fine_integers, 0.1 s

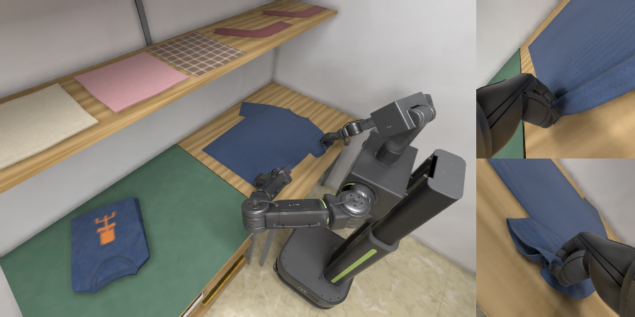R 295 -368 792, 2 0 -100, 99 15 2, 0, tips 12 41 100, 15 51 104, 3 49 103, -10 50 102, -23 52 92. L 442 105 792, 1 0 -100, -100 7 -1, 0, tips 12 -39 100, 13 -50 103, 4 -50 103, -11 -49 102, -23 -50 92. Base. Camera 157 728 1766, 38 -54 -75, -80 -60 2
29488,-36773,79165,20321,23756,162,0,1162,4086,9950,1496,5150,10367,280,4923,10272,-1012,4979,10212,-2298,5152,9193,44171,10550,79169,-21421,22915,-47,0,1185,-3853,10047,1341,-5008,10333,373,-5022,10337,-1056,-4904,10217,-2304,-5039,9167,0,0,0

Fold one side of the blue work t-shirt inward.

29686,-36804,78955,20338,23763,131,0,1810,6560,8249,1646,3183,9562,369,4321,10056,-1012,4831,10211,-2298,4957,9192,44325,10555,78943,-21429,22926,-9,0,1773,-6549,8248,1665,-3145,9581,421,-4193,10021,-1056,-4722,10217,-2299,-4978,9167,1,1,1
